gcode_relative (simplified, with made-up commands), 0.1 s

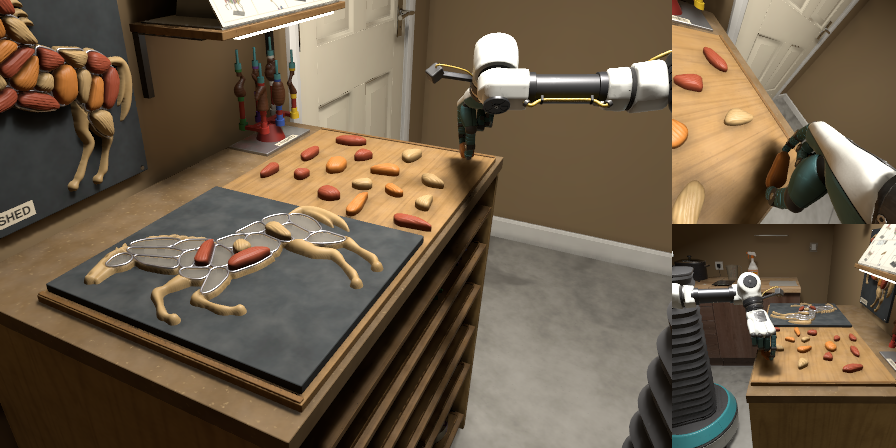R 367 -599 63, 0 0 -100, 11 -99 0, 37, tips 15 11 124, 15 80 126, 7 45 65, -10 41 58, -22 41 52. Base. Camera 464 514 471, 14 -87 -47, -99 -15 -1

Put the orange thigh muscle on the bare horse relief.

G91 G1 X2.5 Y3.1 Z0.6 A0.1 B0.1 C0.2 S21.2
